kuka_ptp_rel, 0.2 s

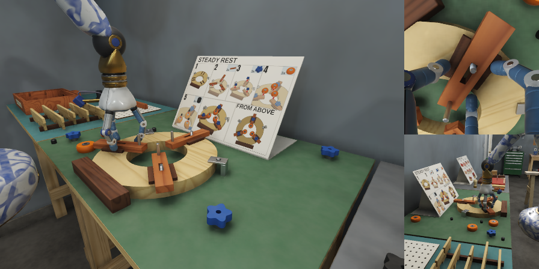R joints 11 20 7 123 -3 37 -33, 428 -30 52, -1 1 -100, 86 51 -1, 60, tips 0 -40 147, 32 18 146, -32 19 146. Torso joints 536. Base. Camera 188 -589 279, 66 67 -35, 71 -70 -1

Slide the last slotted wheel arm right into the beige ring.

GRIP(64.6)
SET_thumb({thumb_x 0.0, thumb_y 3.5, thumb_z 0.1})
SET_index({index_x 0.6, index_y 0.9, index_z 0.7})
SET_middle({middle_x -1.0, middle_y 0.3, middle_z 0.1})
